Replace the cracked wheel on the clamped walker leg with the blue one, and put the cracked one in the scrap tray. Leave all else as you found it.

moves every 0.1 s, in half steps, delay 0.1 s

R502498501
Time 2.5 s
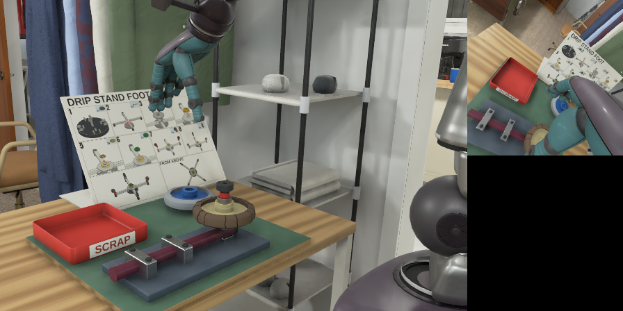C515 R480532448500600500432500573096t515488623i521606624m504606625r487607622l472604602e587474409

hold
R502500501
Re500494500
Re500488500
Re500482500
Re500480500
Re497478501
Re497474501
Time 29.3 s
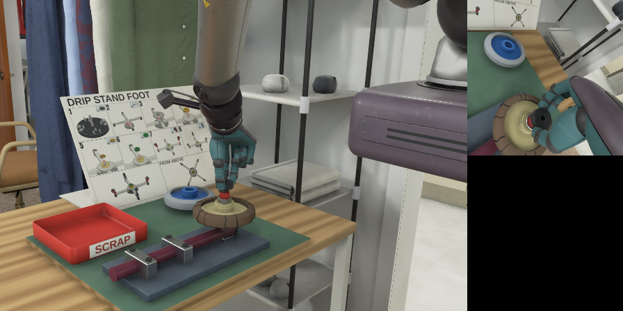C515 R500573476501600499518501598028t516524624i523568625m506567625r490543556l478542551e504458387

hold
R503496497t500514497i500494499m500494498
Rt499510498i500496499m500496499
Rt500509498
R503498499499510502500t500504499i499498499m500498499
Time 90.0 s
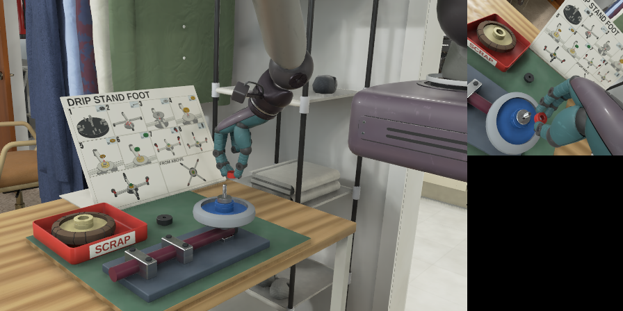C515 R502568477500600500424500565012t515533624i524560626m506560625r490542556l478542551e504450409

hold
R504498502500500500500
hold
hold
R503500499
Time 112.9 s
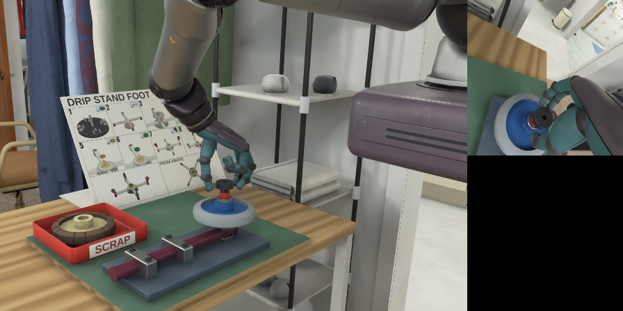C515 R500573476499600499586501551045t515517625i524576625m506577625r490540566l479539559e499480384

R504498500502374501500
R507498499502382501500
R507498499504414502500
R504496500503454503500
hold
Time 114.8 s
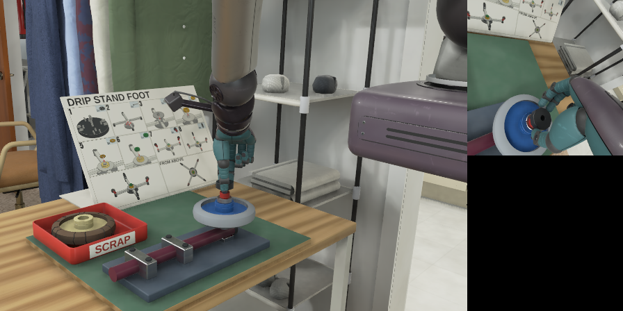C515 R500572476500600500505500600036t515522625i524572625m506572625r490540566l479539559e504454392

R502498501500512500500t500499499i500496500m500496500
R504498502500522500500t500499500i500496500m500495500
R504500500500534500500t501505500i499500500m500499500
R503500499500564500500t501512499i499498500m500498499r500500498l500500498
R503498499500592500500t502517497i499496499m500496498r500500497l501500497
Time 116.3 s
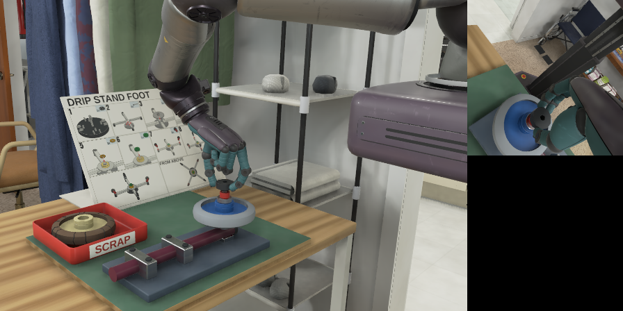C515 R500573476500600500589500453028t513524624i524568625m506568625r490541557l479541552e495485409

R506498502499632502500
R506498502499632502500e512476572
R506498502499632502500t506517496r500502499
R506498502499632502500
R506498502499632502500
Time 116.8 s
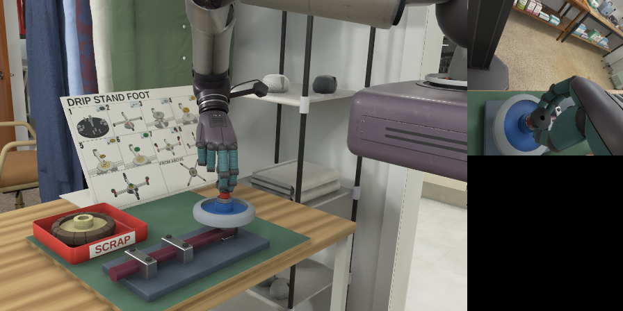C515 R500573476500600501507500400028t513524624i524568625m506568625r490542556l478542551e496480426

R506498500499632502500e512452513
R506498500500632500500
R506498500500632500500e508450481
R504498500500634500500
R505498498502634501500e505450450
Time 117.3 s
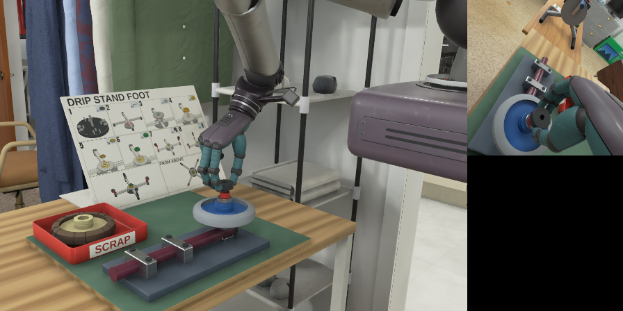C515 R500573477500600500419500442029t515524624i524568625m506567625r490543556l478542551e499469429

R505498498502632501500
R505498498502632501500e508450421
R505498498500632500500
R503498497500632500500e516454403
R503498499500632500500
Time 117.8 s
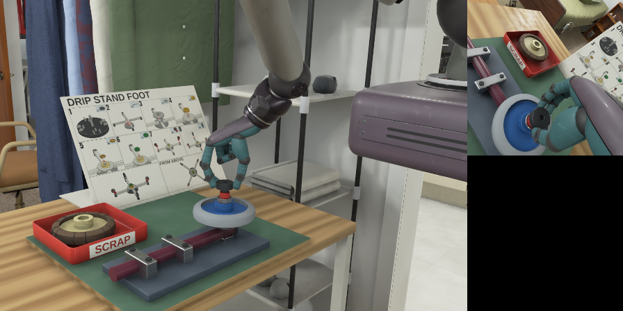C515 R500573477500600500408500539029t515524625i524568625m506567625r490543556l478542551e500458415

R503498499502634501500
R503498499502634501500
R503498499500634500500t504519495i499493498m499494498
R501498498500632500500
R501498498500632500500e496520479
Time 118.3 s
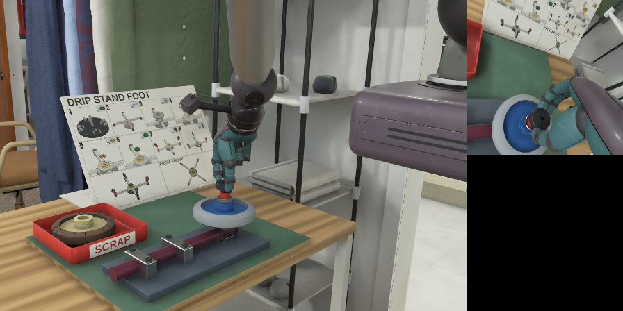C515 R501573477500600500485500599029t515522625i524567625m506566625r490543556l478542551e504451397

R501498498500632500500
R502498501500634500500
R502498501498634499500
R502498501498632499500
R502498501498632499500
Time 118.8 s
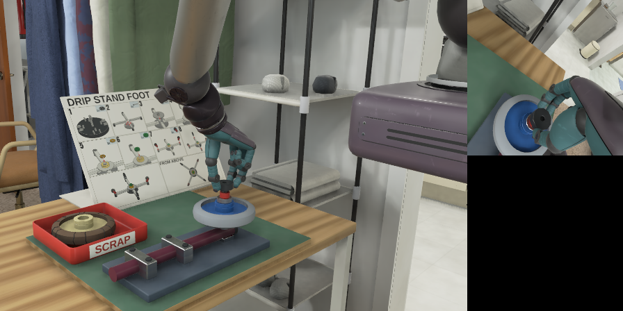C515 R501573476499600501577500564028t514523624i524567625m505566625r490543556l478542551e501457398

R502498501498632499500
R501498503498632499500
R503498503497632501500
R504498502497632501500
R506498502497630501500
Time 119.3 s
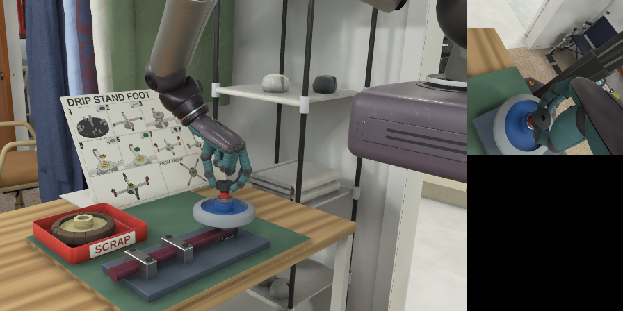C515 R500573476500600501595500468028t514525624i524568625m505568625r490543556l478542551e498466419

R506498502497596501500
R506498502497552501500
hold
hold
hold
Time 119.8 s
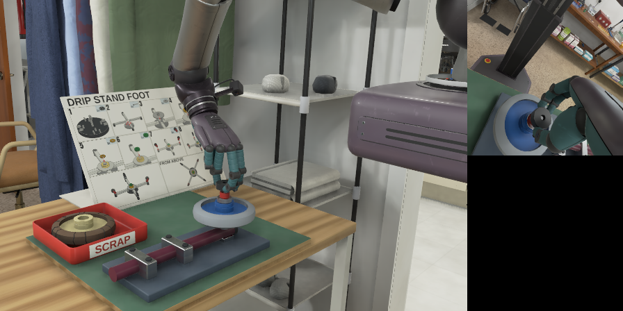C515 R500573476500600500558500418028t514525624i524568625m505568625r490543556l478542551e500466432

R506498502500490500500t503510498i499494499m500495499
R506498502500472500500t500502500i500499500m500499500
R506498500500436500500t500498500i500502500m500502500
R506498500498402499500t500496500i500504500m500504500
R504498500498378499500t501493500i500507500m500507500r500499501l500499501
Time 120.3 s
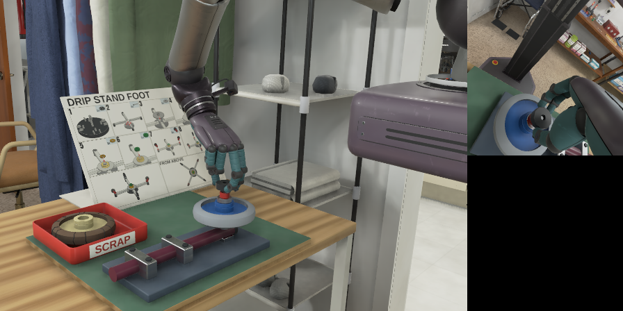C515 R500573476500600501570500429031t514523624i524570625m505569626r490543556l478542551e500466429

R503498499498370499500t501494500m501507500r500499502l500500503
R503496497500368500500t501497500i500503500m501504500r500498506l501498505
R503496497500368500500r500499504l500499503e507472393
R503496497500368500500r500497504
R503498499501370498500r500498504l501499503
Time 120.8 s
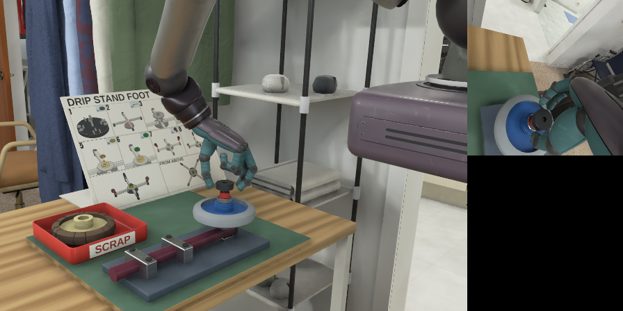C515 R500573477499600500598501518044t515517624i524576625m506577626r490541561l478540556e499461408

R503498499501370498500
R503498497501368498500
R505498498500368500500r500501501l500500502
R506498496500368500500r500501501
R505498498500370500500r500501501
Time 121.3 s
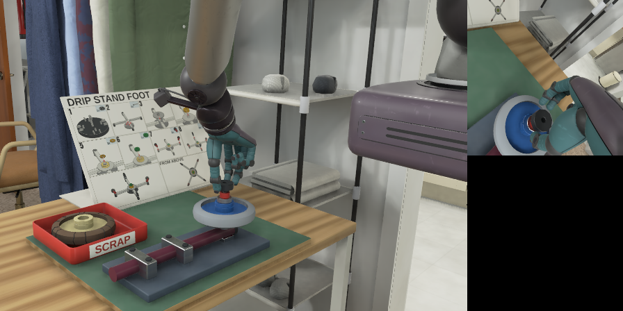C515 R500573477500600500535500594044t515517624i524576625m506577626r490539565l479539559e504453395

R503498497500370500500e495498539
R504500495500370500500
R507500494500368500500
R507500494499368502500
R508500497497370501500e483540599
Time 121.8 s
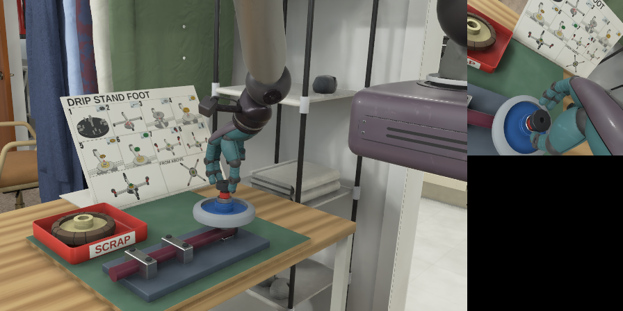C515 R500573477501600501439500579044t515517624i524576625m506577626r490540566l479539560e503453404

R507500499497370501500
R507500499497370501500e489552586
R507498499497370501500
R507498499498368499500
R506498500498368499500e496550548
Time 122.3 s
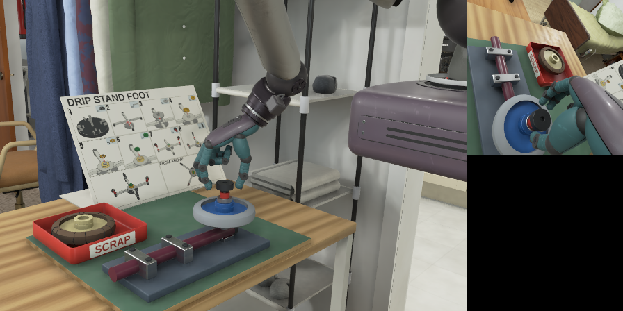C515 R500573476500600501401500489044t515517624i524576625m506577626r490540566l479539560e499463423

R507500503498370499500
R507500503497370501500e492556520
R506498502497370501500e491552507
R504498502500370500500
R502500501500370500500
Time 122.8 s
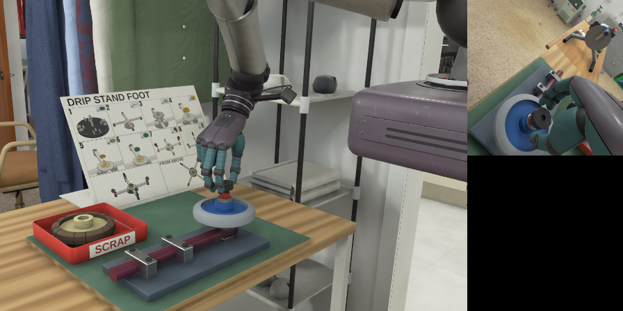C515 R500573476500600500458500409044t515517624i524576625m506577626r490540566l479539560e498474430

R502500501500370500500
R502498501498372499500e487540447
R502498501500372500500
R503498499500372500500
R503498499500370500500
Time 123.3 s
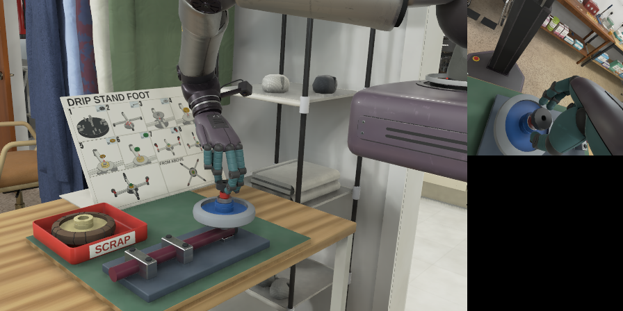C515 R500573477500600500555500417044t515517624i524576625m506577626r490540566l479539560e495483420

R503498499501370498500
R502500501500370500500
R503500499500370500500
R504498500500370500500e524494378
R503498499502370501500
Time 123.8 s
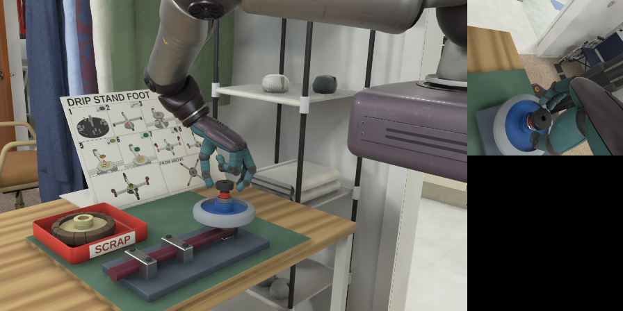C515 R500573477500600499600500503044t515517624i524576625m506577626r490540566l479539560e496484396

R504498500502370501500
R504498500502372501500
R504498500502376501500
R506500500501382503500
R508500501501390503500
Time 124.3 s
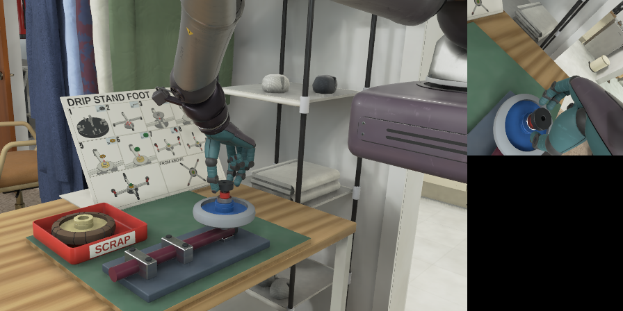C515 R500573476501600499550501587044t515517624i524576625m506577626r490540566l479539560e502474378

R510498502502396501500
R504496500503408503500e540358702
R499492497502438505500
R495494496500470504500
hold
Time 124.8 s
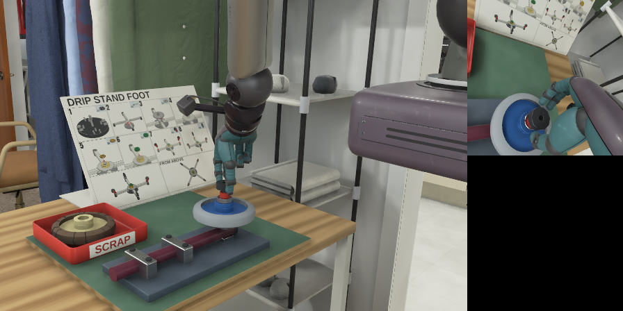C515 R501573477501600500477500597044t515517624i524576625m506577626r490540566l479539560e508443412

hold
hold
R506498502499502502500t500505500i500495500m500494500
R506498500499504502500
R504498500499504502500i500495500m500494500
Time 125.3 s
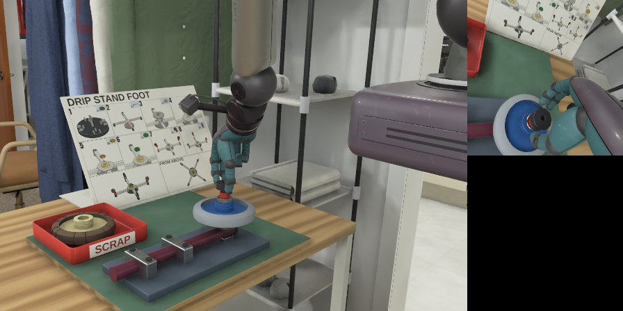C515 R500573477500600500473500596042t515518624i524575625m506575626r490540566l479539560e509441414

R503498499499506502500t500504500i500495500m500494500
R503498499500508500500i500495500m500494500
R503500499500512500500t500499500i500495500m500497500
R504500500500522500500t500502500i499499500m500498499
R504500500500534500500t501509498i499496499m500495498r500500499l500500498
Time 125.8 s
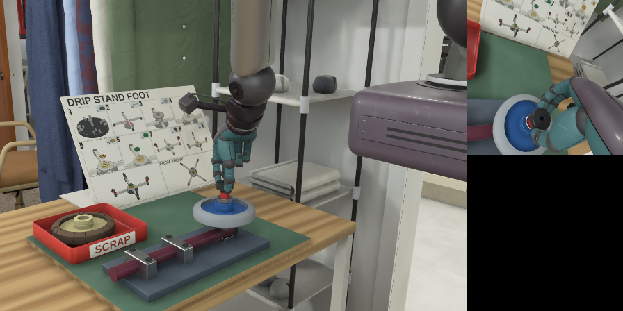C515 R500573477500600500479500598031t515522624i524568626m506568626r490540566l479539560e508442411

R506502500500556500500t501516497i499494498m500493497r500500497l501500497
R504500500500576500500t502517496i499492498m500493497e472642320
R500498500502594501500t501518496i499491498m500493498r500500497l501501497e482676328
R498496499502608501500r500500497
R500496500503618499500t502517496i498491498l500500498
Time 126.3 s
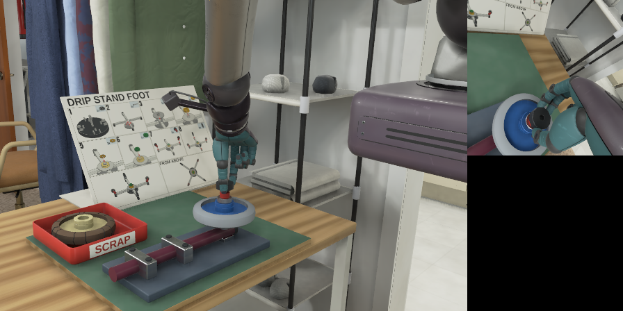C515 R501573476499600499524501597028t515524624i524568625m506566625r490540563l479539556e503464383

R501498503501624498500t504516496m500492497r500500497l500500498
R501498503501628498500
R503498503500630500500r500501497l500501498
R503498503500630500500
R503498503498630499500
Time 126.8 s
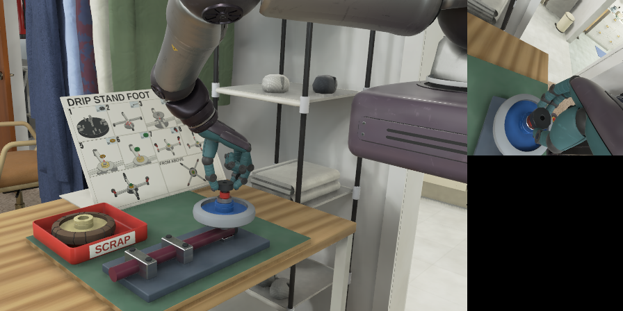C515 R500573476499600501593500536028t513524624i524568626m506567625r490540559l479540553e498486385

R503498503498630499500t505516496r499501498l500501498e482490633
R503498503498632499500
R505498504500632500500
R505498504499632502500i498490497r500502499
R505498504499630502500
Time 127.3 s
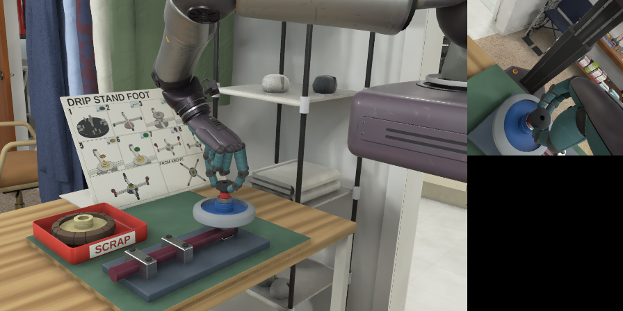C515 R500573476501600501580500440028t514524624i524568626m506566625r490542556l478542551e495485412

R507498505499630502500
R507498505500630500500
R507498503500632500500e513464547
R507498503499632502500e512462533
R507498503499632502500e510458517
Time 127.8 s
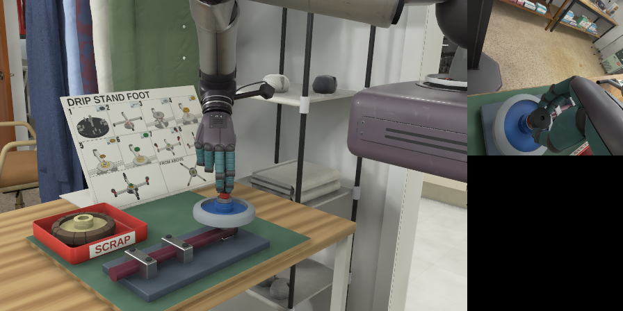C515 R500573476501600500492500400028t514524624i524568625m506566625r490543556l478542551e497478428

R507498503499632502500e510452506
R506498500500632500500e509446489
R506498500500632500500
R506498500500632500500e506446459
R506498500500632500500
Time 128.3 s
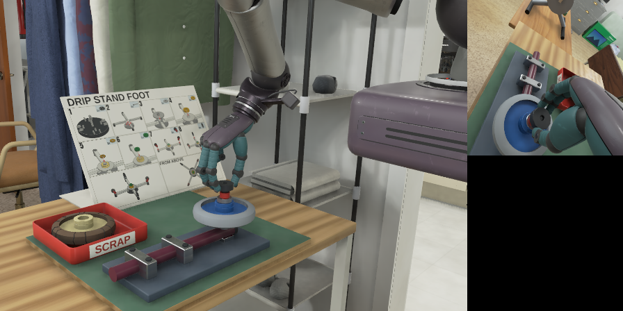C515 R500573477500600500411500454028t515524624i524568625m506566625r490543556l478542551e499468428

R507498499500632500500e507450429
R507498499500630500500
R505498498500630500500m500494498e513454406
R505498498500632500500
R505498498500632500500
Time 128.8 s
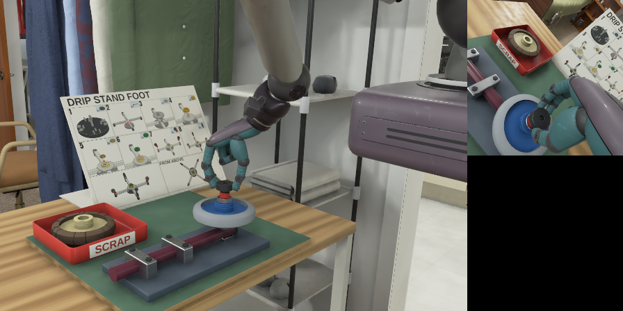C515 R500573477499600499414500551028t515523624i524567625m506566625r490543556l478542551e501457413

R504498500500632500500
R503498499501632498500
R503498497501632498500
R503498497500632500500i499493498e498518462
R502498496500632500500
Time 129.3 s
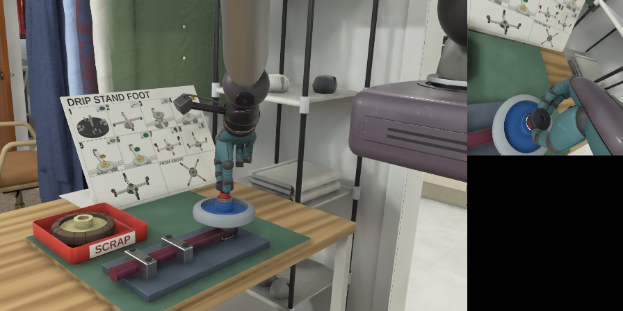C515 R501573477499600500498500600028t515522624i524566625m506565625r490543556l478542551e504452396

R501498498500632500500t505519496e483528526
R501498498498630499500
R502498501498630499500
R501498503498618499500
R501498503498578499500
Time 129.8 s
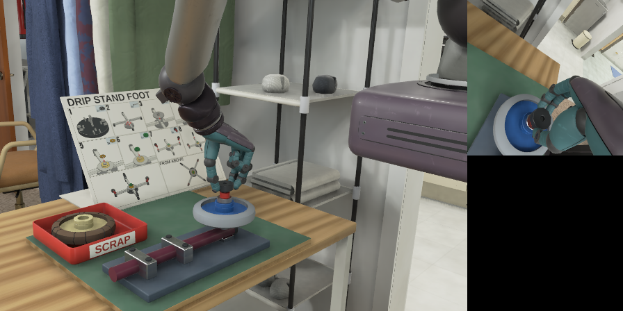C515 R501573476499600501584500555028t514524624i524567625m506566625r490543556l478542551e501458400

R501498503498536499500
hold
hold
R503498503500530500500t506516496i498490498m500492498
R503498503500558500500t507521494i498488497m499489497
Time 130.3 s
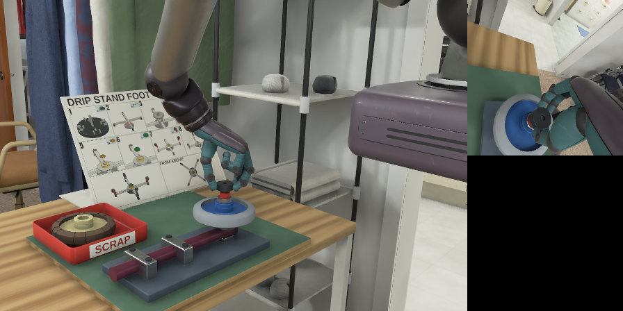C515 R500573476500600501597500523028t514525624i524568625m506567625r490543556l478542551e499462407

R505498504500578500500t506522493i498487496m499489496
R505498504498582499500i498487496
R506498502497584501500t508522493
R504498502497584501500
R504498502499584502500
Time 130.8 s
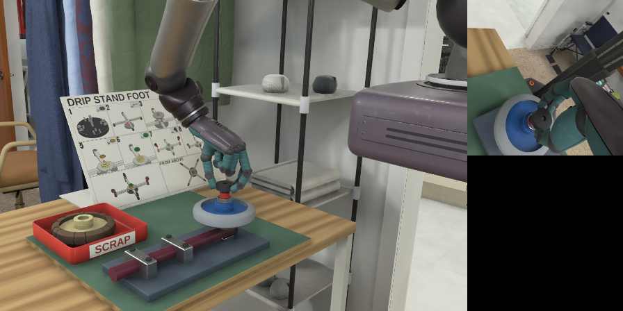C515 R500573476500600501596500471027t511525624i524567625m505567626r490543556l478542551e498465419

R504498500500580500500t512522494m500488496
R504498500498556499500
R504496502497530501500t515522494m500486495
hold
Rt517522494m500488496
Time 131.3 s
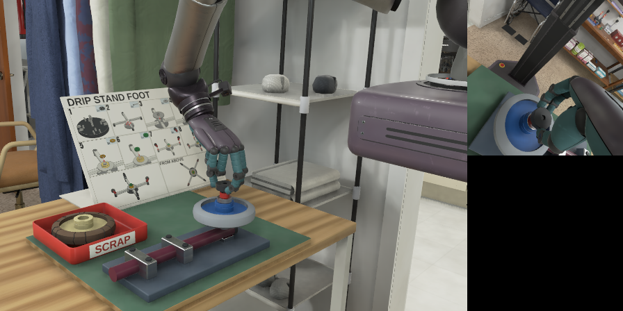C515 R500574476501600501572500430026t508526623i525567625m506567626r490543556l478542551e500466429

hold
Rt514516496i497490497m500491497
Rt505505499i499496499m500497499
Rt500499500i500501500m500501500
Rt500497500i500503500m500503500
Rt501495500i500505500m500504500
Rt504483501i500517500m500517499r500498504l500499504
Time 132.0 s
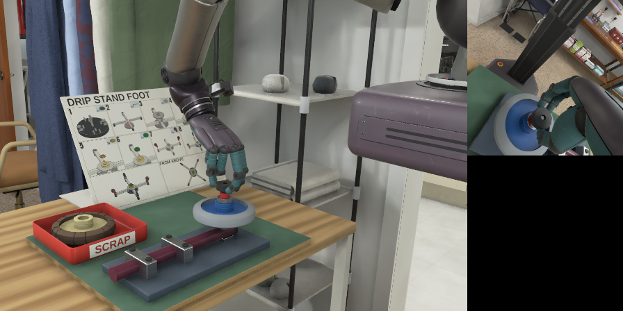C515 R500573476500600501571500429030t507524623i525569625m506570626r490543556l478542551e500466430

Rt505480501i499519500m500524498l500499503
Rt505485501m500517499r500498507l501498505
Rm500505500r500500504l500500503
Rt502499500r500500504l500500503
R504496500m500498500r500500502l500500503
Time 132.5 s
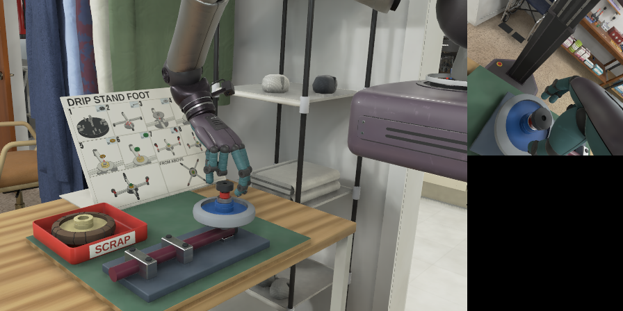C515 R500573477500600500570500429071t513504625i524589625m506592625r490541562l478540556e500466430

R504478500t501500500m500499500r500500502l500500502
R503454499r500500502l501500501
R503424499l501500501
R503406499r500499501
R504404502l500499501
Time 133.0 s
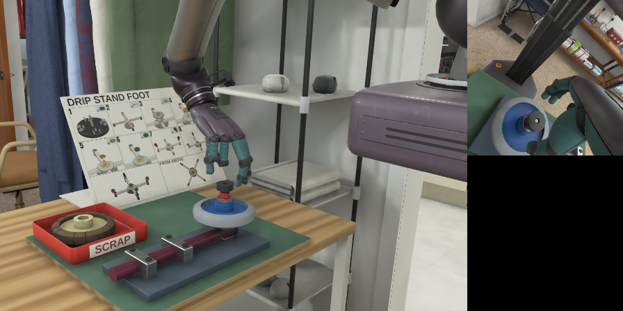C515 R500566476500600500570500429071t515504624i524590625m506590625r490541565l479540559e501461428

R504418502e514460482
R502448501e508478486
R503476499e503492493
hold
hold
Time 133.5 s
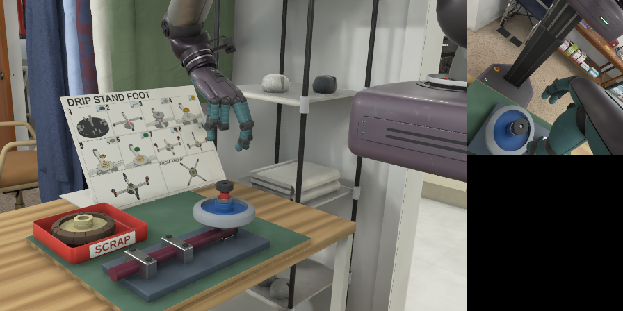C515 R500551476500600500570500429071t515504624i524590625m506590625r490540566l478539560e504452425

hold
hold
hold
hold
hold
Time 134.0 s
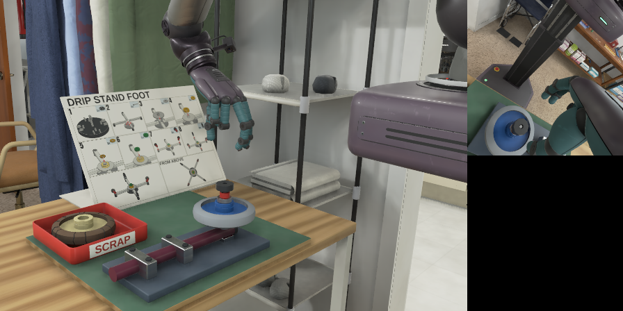C515 R500551476500600500570500429071t515504624i524590625m506590625r490540566l478539560e504452425

hold
hold
hold
hold
hold
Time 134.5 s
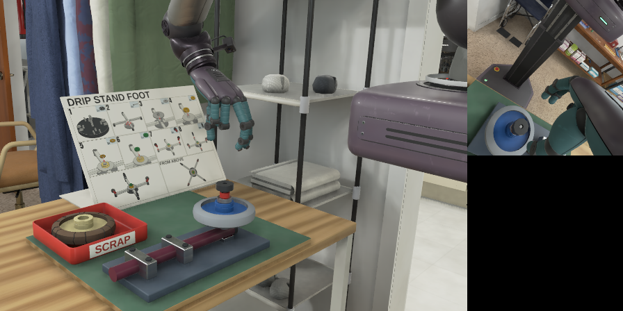C515 R500551476500600500570500429071t515504624i524590625m506590625r490540566l478539560e504452425

done
